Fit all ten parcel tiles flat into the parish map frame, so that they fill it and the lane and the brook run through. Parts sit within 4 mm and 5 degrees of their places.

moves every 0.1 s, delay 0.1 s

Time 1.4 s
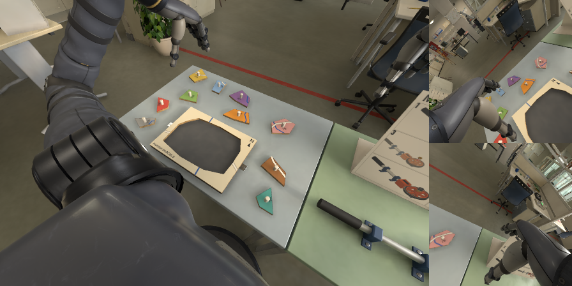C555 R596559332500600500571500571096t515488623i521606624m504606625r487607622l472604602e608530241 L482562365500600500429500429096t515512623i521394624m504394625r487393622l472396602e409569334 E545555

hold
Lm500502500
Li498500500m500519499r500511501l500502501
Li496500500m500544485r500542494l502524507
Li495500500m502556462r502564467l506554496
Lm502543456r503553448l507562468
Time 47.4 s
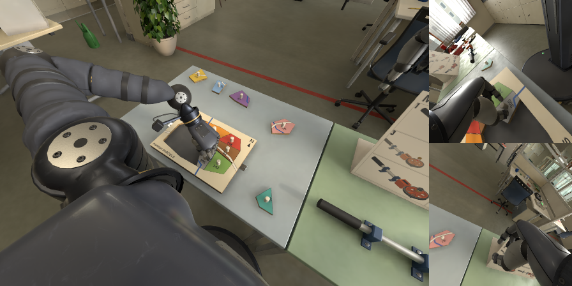C555 R596559332500600500571500571012t515528624i516566626m506543574r490540566l479539560e608530241 L490632326501600499425502567011t515472625i515434626m507457569r490459561l478461555e403553330 E545555

Lm500501503r500501503l501501503
L500496500m500500502
L500492500m500500502r500500502
L502487501i500501500m500499502l500500501
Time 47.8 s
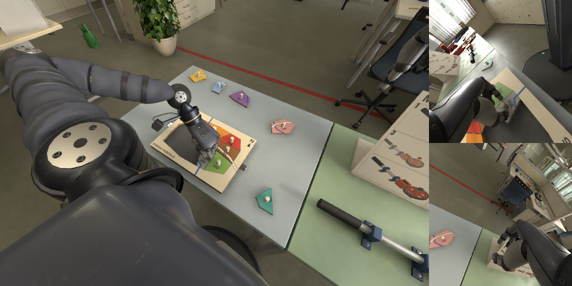C555 R596559332500600500571500571012t515528624i516566626m506543574r490540566l479539560e608530241 L490630326501600499425502567012t515473625i515433626m507458572r490460564l479462558e403553330 E545555

L505483503500498500500r500500502
L514485507500493500500l500499501
L526490512500488500500m500499501
L540495519500482501500
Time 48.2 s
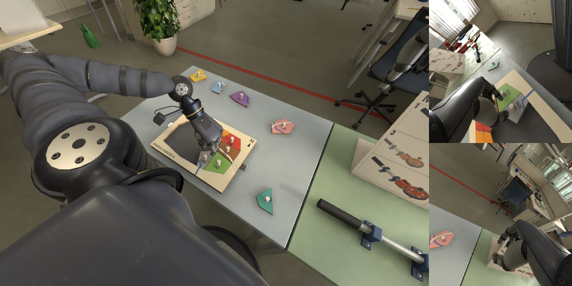C555 R596559332500600500571500571012t515528624i516566626m506543574r490540566l479539560e608530241 L496625329501600499419502559012t515473625i515434626m507457573r490460566l479461559e405553332 E545555

L551498526500476501500
L558500529500472500500
L562500530501470500500e546498531
L563500531501470500500e551495530
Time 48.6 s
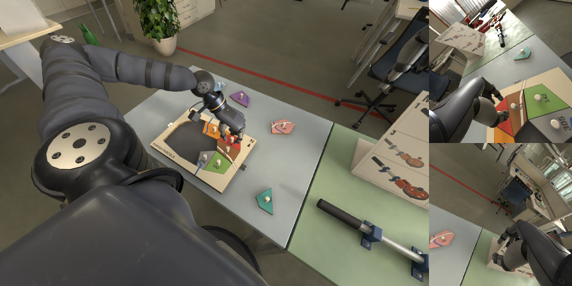C555 R596559332500600500571500571012t515528624i516566626m506543574r490540566l479539560e608530241 L520624341500600499403500524012t515473625i515434626m507457574r490460566l479461559e422553345 E545555

L564499532501470499500e556494526
L564499532501470500500
L563499531501469500500
L561500530501470500500
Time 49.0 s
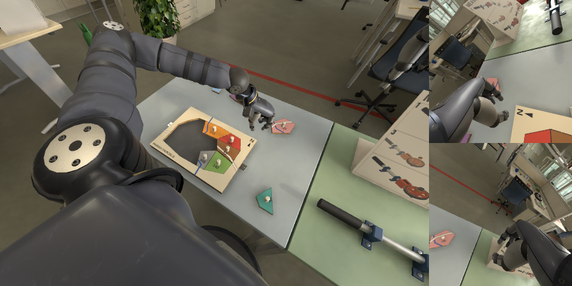C555 R596558332500600500571500571012t515528624i516566626m506543574r490540566l479539560e607530241 L547623354499600499402499480012t515473625i515434626m507457574r490460566l479461559e447551354 E545555

L559500530502472499500
L550501525502476500500e554503502
L538503519501481500500
L523504513501488500500
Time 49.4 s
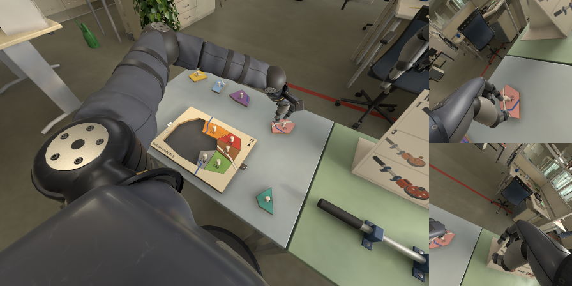C555 R596558332500600500571500571012t515528624i516566626m506543574r490540566l479539560e607529241 L568623365500600499415499448012t515473625i515434626m507457574r490460566l479461559e469552356 E545555

L511504507501493500500
L503505503
L501504501
L500503500
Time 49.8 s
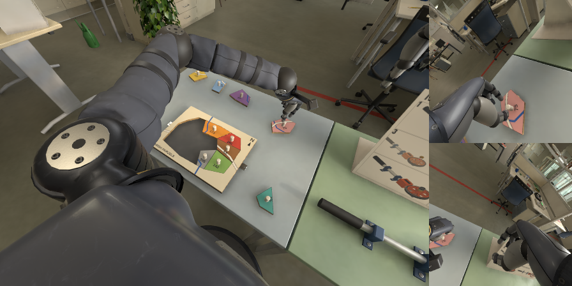C555 R596557332500600500571500571012t515528624i516566626m506543574r490540566l479539560e607529241 L572625366500600499418499442012t515473625i515434626m507457574r490460566l479461559e474554355 E545555

L500502500
L499502500
hold
hold
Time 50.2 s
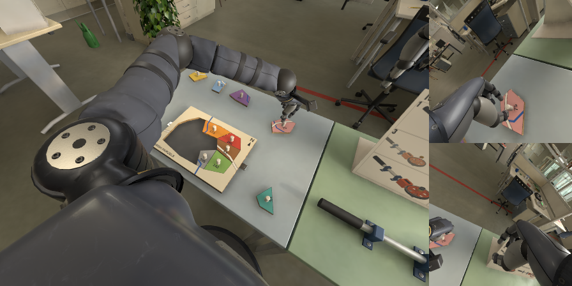C555 R596558332500600500571500571012t515528624i516566626m506543574r490540566l479539560e607529241 L571626367500600500418500442012t515473625i515434626m507457574r490460566l479461559e474554355 E545555

hold
L500506500
L500512501t500495500i500505500
L500516500t500494500i500506500
L500515500i500506500
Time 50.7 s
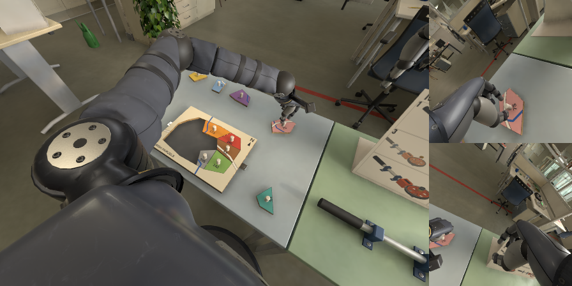C555 R596558332500600500571500571012t515528624i516566626m506543574r490540566l479539560e607529241 L571629367500600500418499442009t515471625i515436626m507457574r490460566l479461559e474556355 E545555

L500511500t500494500i500506500
L500505500t500495500i501506500
Lt500499499i500503499
Lt501495498i501506498m500500499r500499498l500500499
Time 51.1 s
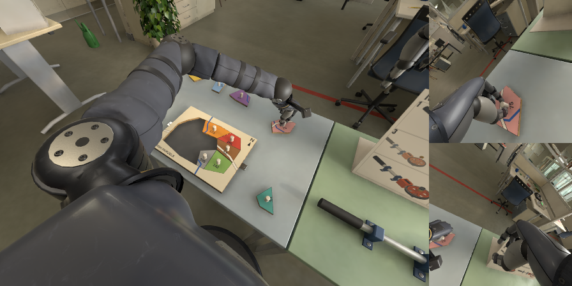C555 R596558332500600500571500571012t515528624i516566626m506543574r490540566l479539560e607529241 L571633367500600500418500442003t514467625i516441627m507457574r490460566l479461559e475558355 E545555

Lt501494497i501507497m500500497r500500497l500500497
Lt501492498
L500499500m500500497r500500497
L500495500m500500497r500500497l501499498
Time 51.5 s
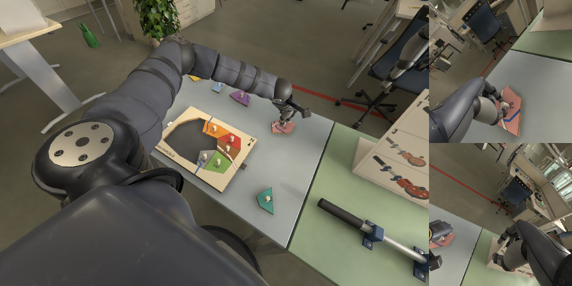C555 R596558332500600500571500571012t515528624i516566626m506543574r490540566l479539560e607529241 L571633367500600500418500442002t515467624i516442625m507457571r490460564l478461557e475558355 E545555

L499489500m500500497l501499498
L497482499500501500500m500500497r500499498l501499498
L494477498500502500500
L484477495500505500500e480485503
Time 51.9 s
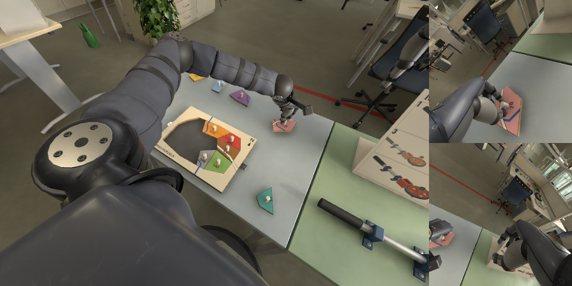C555 R596558332500600500571500571012t515528624i516566626m506543574r490540566l479539560e607529241 L570628366500600500418500443002t515466624i516442626m507456568r490460561l479460554e472555355 E545555

L472480492500509500500m500499499r500499498l500500499e466485503
L457486489500513500500e452490501
Re500497500 L446491486500516500500e441493497
L439496484500518500500e436497491
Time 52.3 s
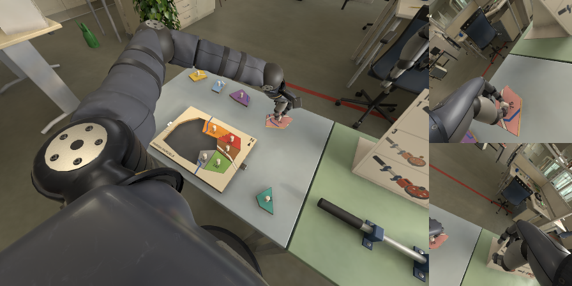C555 R596558332500600500571500571012t515528624i516566626m506543574r490540566l479539560e607530241 L556621363500600501410500456002t515466624i516442626m507456567r490459559l479459553e453551355 E545555

Re499499500 L436499482499519500500e434499485
L436500482499519501500
L436501482499519501500
L436500483499520500500
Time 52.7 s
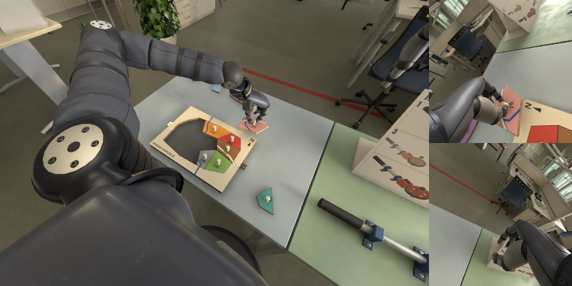C555 R596558332500600500571500571012t515528624i516566626m506543574r490540566l479539560e607529240 L530619355500600501402500482003t515466624i516442626m507455567r490459559l479460553e425551347 E545555

L435501483499520500500
L437501483499519501500
L442501484499517501500
L453504487499515501500
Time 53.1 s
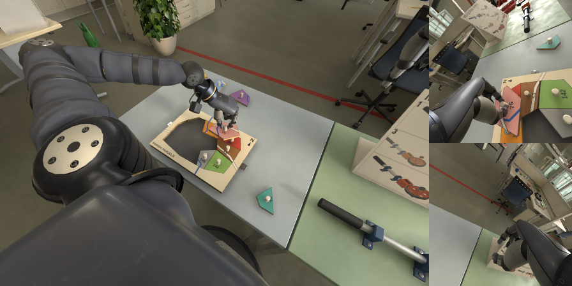C555 R596557332500600500571500571012t515528624i516566626m506543574r490540566l479539560e607529240 L503620348500600501400500510003t515466624i516442626m507455567r490459559l479460553e403553330 E545555

L464508490500511501500
L477512494499507501500e489505485
L489513497499504501500
L496511500
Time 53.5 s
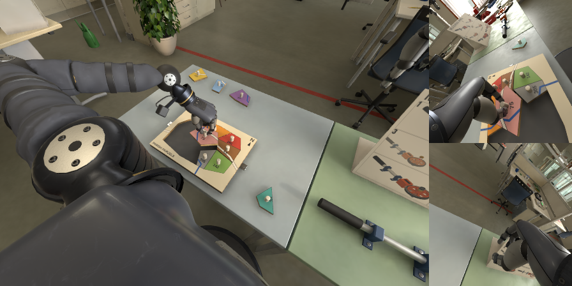C555 R596557332500600500571500571012t515528624i516566626m506543574r490540566l479539560e607529240 L489623344500600500403500524003t515466624i516442626m507455567r490459559l479460553e397555323 E545555

L499510500
L500506500
L500503500
hold
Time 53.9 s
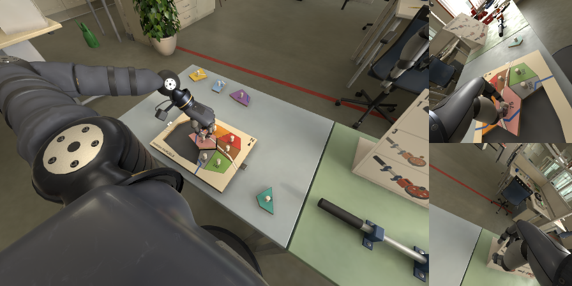C555 R596557332500600500571500571012t515528624i516566626m506543574r490540566l479539560e607529240 L489626344500600500403500525003t515466624i516442626m507455567r490459559l479460553e397555323 E545555

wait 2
L500500500
L500501501500500499500
L500502501
L500502500
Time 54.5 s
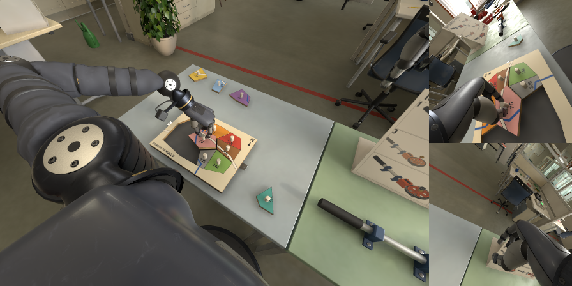C555 R596557332500600500571500571012t515528624i516566626m506543574r490540566l479539560e607529240 L489627345500600500403500525003t515466624i516442626m507455567r490459559l479460553e397555323 E545555

L500504500
L500505500
L500506500
L500506500
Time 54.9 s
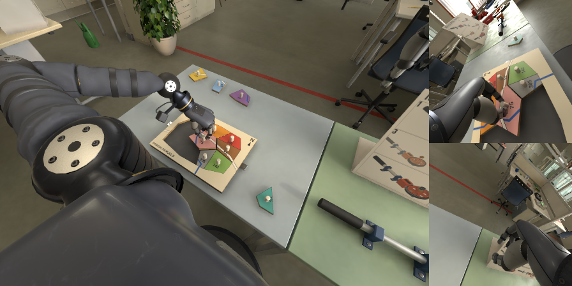C555 R596557332500600500571500571012t515528624i516566626m506543574r490540566l479539560e607529240 L489629345500600500403500525003t515466624i516442626m507455567r490459559l479460553e398554324 E545555

L502505500
L504503500t501495499i501505499
Lt500498500i500502500
L501499500t500501500i500499500
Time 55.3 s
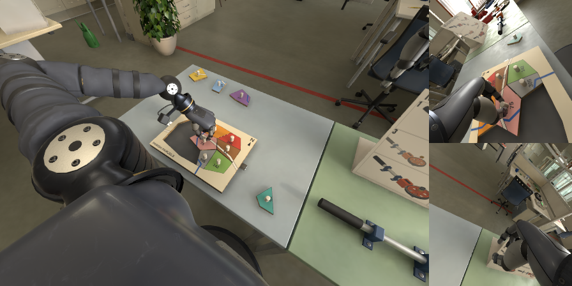C555 R596557332500600500571500571012t515528624i516566626m506543574r490540566l479539560e607529240 L490631345500600500403500525003t515466624i516442626m507455567r490459559l479460553e399554326 E545555

Lt500502500i500498500
Lt500503499i500497499
Lt500504500i499496500
Lt500504500i499494500m500501503r500500502l500501502
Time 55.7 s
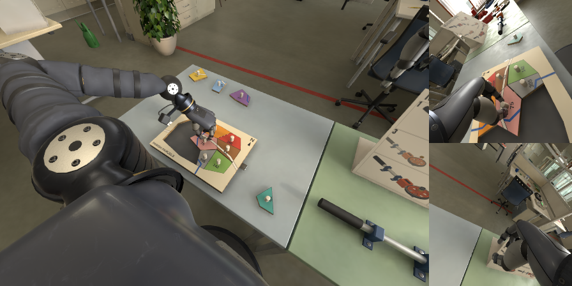C555 R596557332500600500571500571012t515528624i516566626m506543574r490540566l479539560e607529240 L490631345500600500403500525006t515469624i516440625m507455567r490459559l479460553e399554325 E545555

Lm500502504l501502503
Lm500501504l501502503
L500499500m499501503r500500502l501501503
L500495500m499500502r500500502l500500502
